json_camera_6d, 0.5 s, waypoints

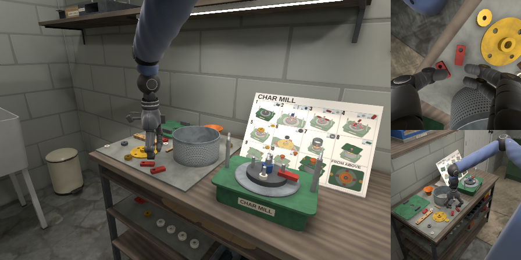R -156 89 815, -1 94 35, -1 -35 94, 31, tips 0 -28 159, 15 26 160, -15 26 160. Base. Camera 433, 1 -94 -35
{"arm": {"position": [-0.156, 0.089, 0.815], "rotation": [-1.000, 0.000, -0.015, -0.014, -0.353, 0.935], "gripper": 0.031, "thumb": [0.000, -0.028, 0.159], "index": [0.015, 0.026, 0.160], "middle": [-0.015, 0.026, 0.160]}, "base": [0.000, 0.000, 0.000]}

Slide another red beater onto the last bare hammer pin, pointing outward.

{"arm": {"position": [-0.184, 0.117, 0.835], "rotation": [-0.999, -0.025, 0.046, 0.052, -0.352, 0.935], "gripper": 0.031, "thumb": [0.000, -0.028, 0.160], "index": [0.015, 0.026, 0.160], "middle": [-0.015, 0.026, 0.160]}, "base": [0.000, 0.000, 0.000]}
